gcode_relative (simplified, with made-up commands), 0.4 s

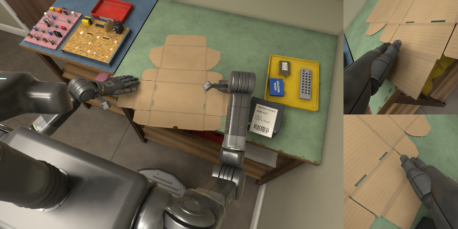R 504 -213 805, -25 -9 -96, 90 34 -27, 30, tips 55 104 75, 27 143 97, 4 154 102, -17 144 98, -40 121 87. L 399 215 767, 2 -1 -100, -93 36 -2, 29, tips 56 -104 74, 27 -143 97, 5 -153 102, -18 -144 97, -39 -121 88. Base. Camera 43 -228 1621, 37 22 -90, 36 -93 -7

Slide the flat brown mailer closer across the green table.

T1 G91 G1 X-15.9 Y-0.6 Z-9.1 A0.0 B0.0 C0.0 S29.5
T1 M100 (middle) 0.2 -0.5 -0.1
T2 G91 G1 X-0.3 Y-0.1 Z0.2 A0.0 B0.0 C0.0 S27.6
